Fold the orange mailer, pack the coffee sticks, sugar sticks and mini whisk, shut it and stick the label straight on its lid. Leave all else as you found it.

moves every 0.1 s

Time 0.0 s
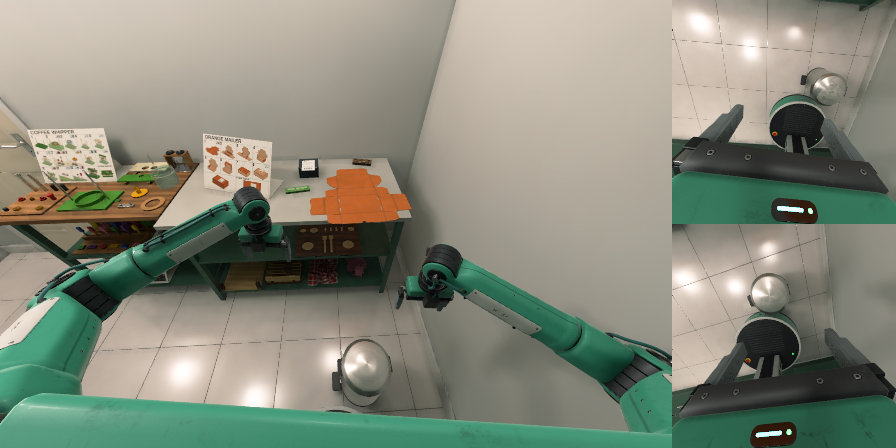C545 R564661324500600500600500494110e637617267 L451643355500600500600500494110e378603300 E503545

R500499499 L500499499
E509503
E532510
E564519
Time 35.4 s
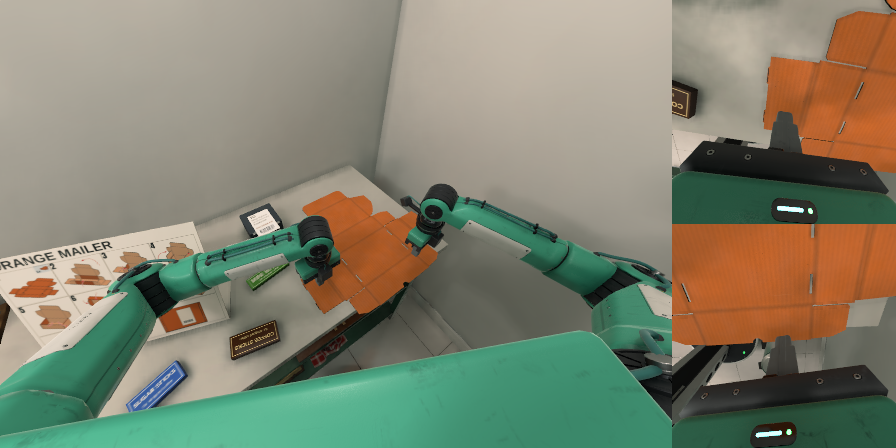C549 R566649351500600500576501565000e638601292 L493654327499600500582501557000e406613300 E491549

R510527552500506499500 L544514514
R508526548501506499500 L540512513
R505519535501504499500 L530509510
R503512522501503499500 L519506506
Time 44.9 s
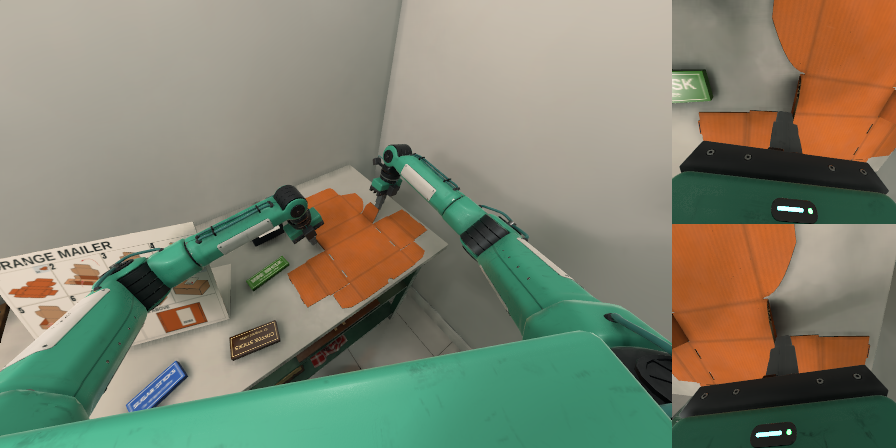C549 R542652404481597488581523554000e592604325 L485655364520597513581477554000e401608300 E491549

R477500484501500498500e497505498 L522500515499501502500e529493517
R478506484501500498500 L522505514499500502500e529494515
R479513484 L521512513
R481518486 L518519511
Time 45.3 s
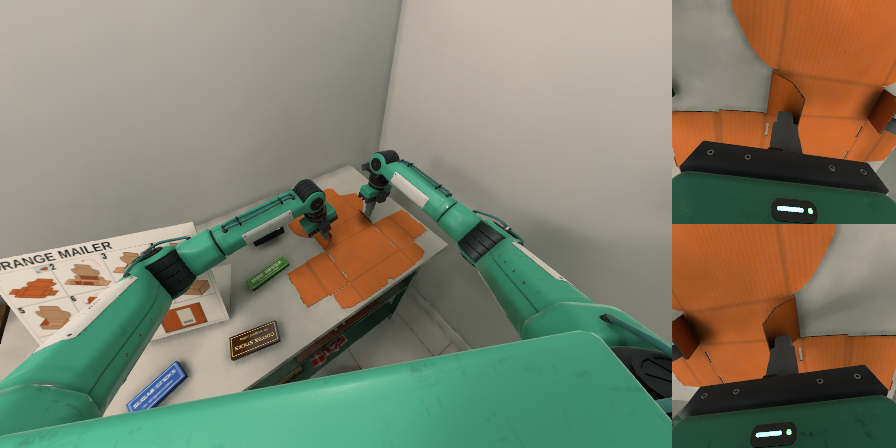C549 R532655397484598489582520554000e591608323 L495657371517598511581479555000e413606306 E491549

R487522491 L510523506
R494523495 L504523502
R499514497 L500515500
R500504498 L499505499
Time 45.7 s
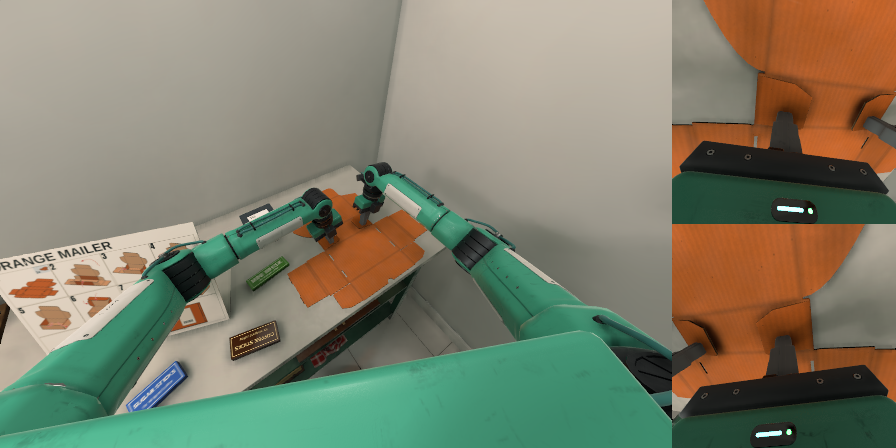C549 R529664395483598489582520554000e589611322 L498666373517598512581479555000e418610306 E491549

hold
hold
hold
hold
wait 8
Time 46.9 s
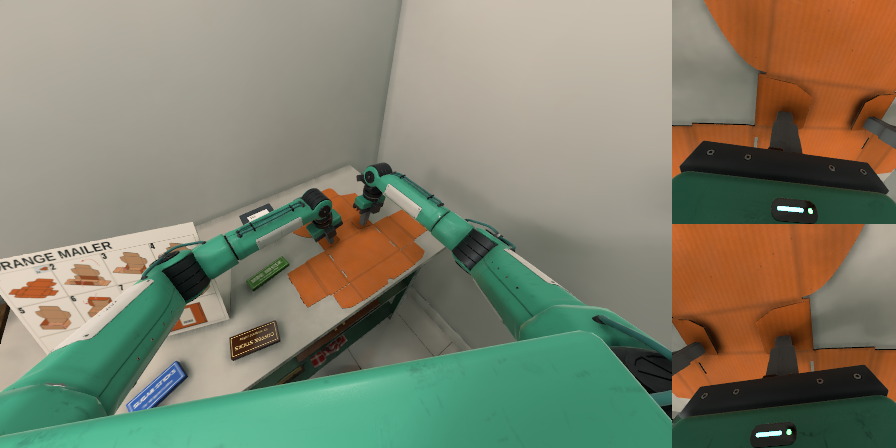C549 R529664395483598489581520554000e589611322 L498666373517598512581479555000e418610306 E491549

R500500499
hold
L500500499
hold
hold
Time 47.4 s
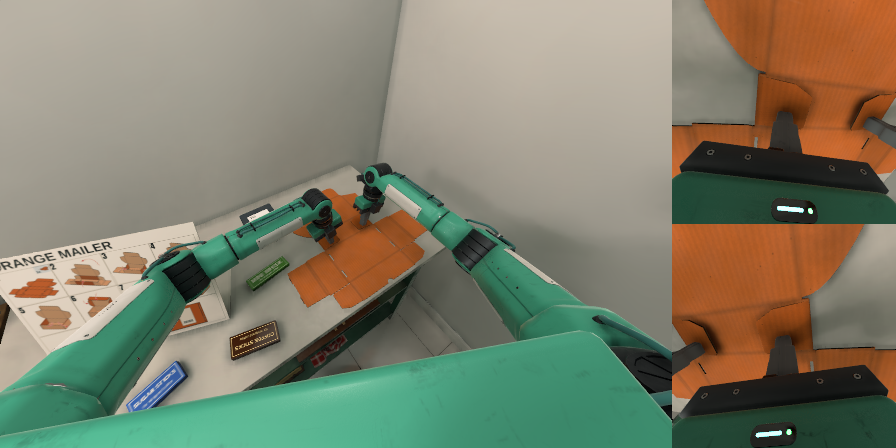C549 R529664395483598489582520554000e589611322 L498667373517598512581479555000e418610306 E491549

R505487504501500499500 L494487496499501502500
R511475509502500498500 L487475493498501503500
R518474513 L480475488499500502500
R523481512501498498500 L478482481499501502500e476493496
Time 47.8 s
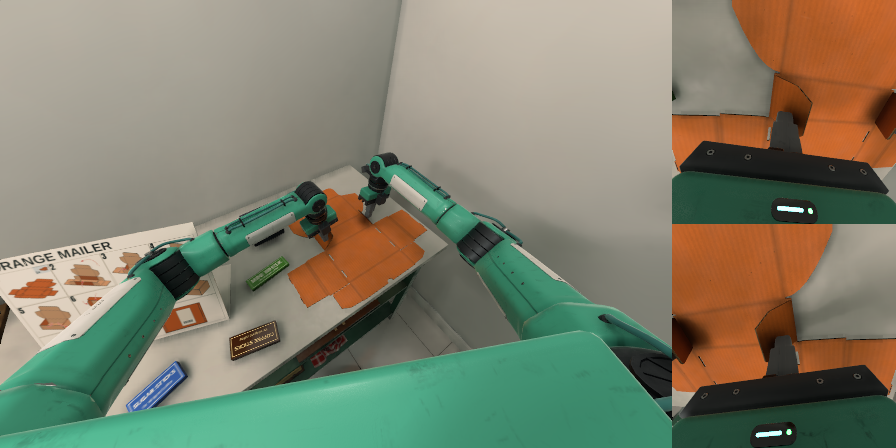C549 R535656399485598491582517555000e591608323 L491658369514599510582483554000e413607306 E491549

R530487503504491495500 L483487472497509506500e483491500
R534490491508482492500 L494490464494518510500e496490505
R527495479508475495500 L510495461495524510500
R513499474506471500500 L524497465497528507500
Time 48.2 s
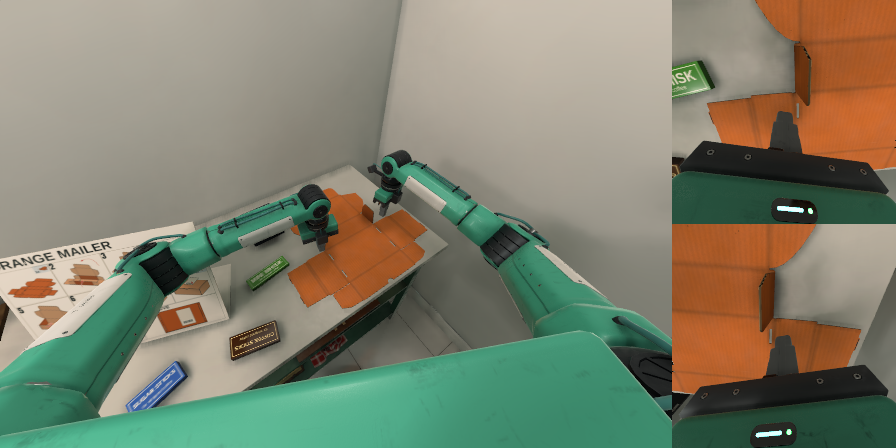C549 R547653394494600498562505578000e603605320 L492655355503600502596496529000e409603307 E491549

R498504475504470504500 L532500469498530505500
R487505479502471508500 L537502473499531503500
R479506481500472511500 L540502475499530501500
R475506482500472513500 L542502477499530500500e532495509
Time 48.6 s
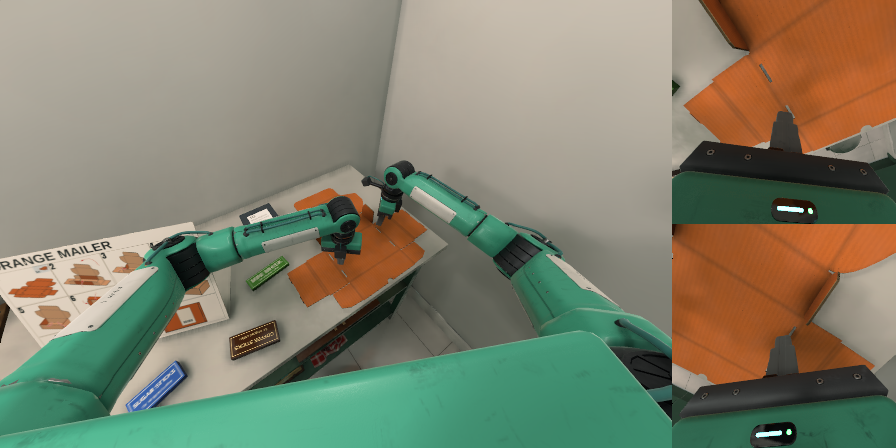C549 R541656386482598497522507597000e609608315 L509656343500600500599500483000e420603310 E491549

R474507482500472513500 L543502478500530500500
R474506483500473513500 L543502477500529500500
R473507483499473514500 L543502476500530499500
R474506483499473514500 L542502478500530499500
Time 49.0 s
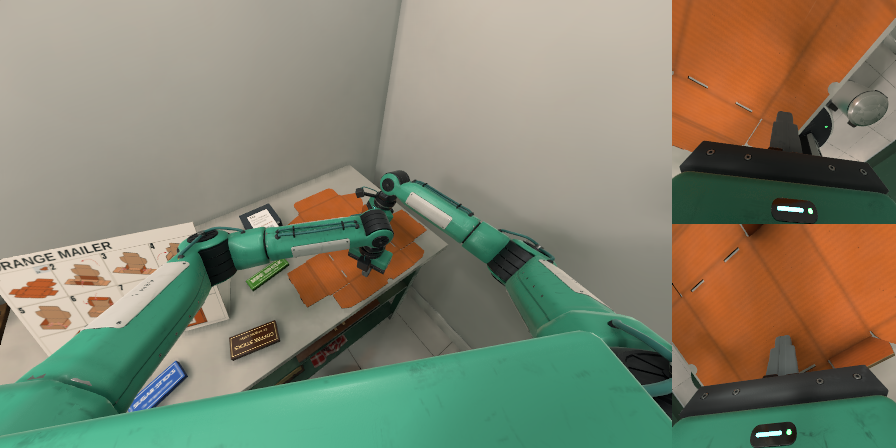C549 R530660379466593485478507597000e607611313 L528658334500600500580500440000e435601313 E491549

R475506483500473513500 L541503478500529500500
R477505484500475512500 L538505480500526500500
R483504487500481509500 L526509486500518499500
R489503491500488506500 L512511493500509499500
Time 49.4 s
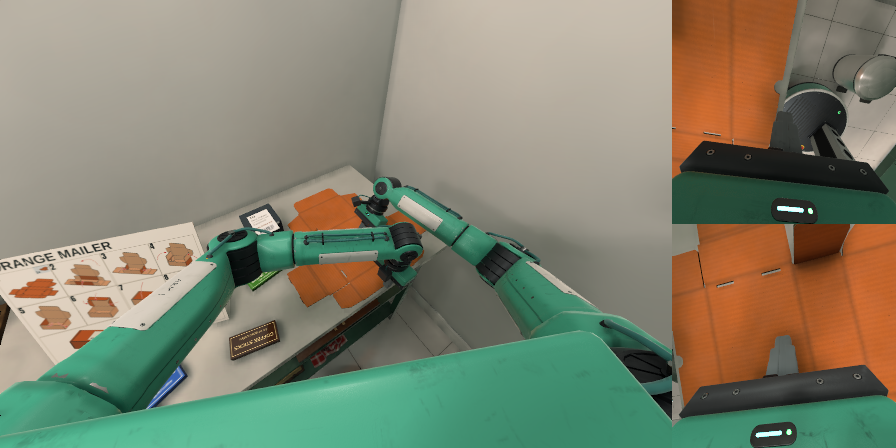C549 R521662373459587473447501585000e601615314 L542661327500600500557500417000e450601313 E491549

R494505495500494503500 L500510498
R497509498 L495507499
R499509499 L495503500
R499507499
